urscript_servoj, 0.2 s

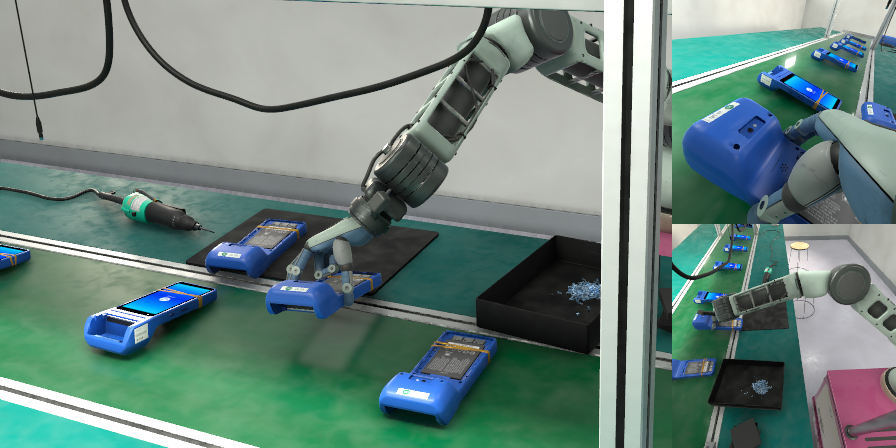R joints -59 54 33 62 -77 45 118, 558 812 805, -7 51 -86, 99 17 2, 73, tips 13 -1 106, 19 86 105, 5 84 106, -9 36 47, -18 35 42. Camera -225 2007 1496, 49 -78 -38, -86 -50 -8
servoj([-1.0306, 0.9498, 0.5737, 1.0880, -1.3458, 0.7851, 2.0642])
rq_move(24)
set_thumb([0.013, -0.001, 0.106])
set_index([0.019, 0.086, 0.105])
set_middle([0.005, 0.084, 0.106])
set_ring([-0.009, 0.036, 0.047])
set_little([-0.018, 0.035, 0.042])

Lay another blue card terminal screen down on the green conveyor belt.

servoj([-1.1312, 1.0484, 0.5881, 0.8933, -1.3512, 0.8902, 2.0417])
rq_move(70)
set_thumb([0.015, 0.038, 0.103])
set_index([0.019, 0.060, 0.108])
set_middle([0.005, 0.064, 0.104])
set_ring([-0.009, 0.036, 0.046])
